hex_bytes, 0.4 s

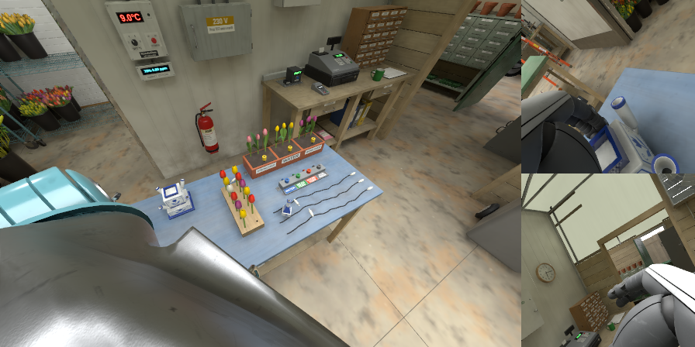R 361 -78 179, -33 22 92, 88 -28 38, 96, tips 15 -12 123, 21 106 124, 4 106 125. L -667 721 301, 1 100 -6, 99 0 12, 56, tips 15 -11 125, 21 -82 126, 4 -83 125. Base. Head 34 49. Camera 777, 0 75 66, 100 0 0

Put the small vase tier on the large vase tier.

8008008008008008000008008008008008008008008008007E38076278008008009148017EB7F58008157F98008147FF800800800800800
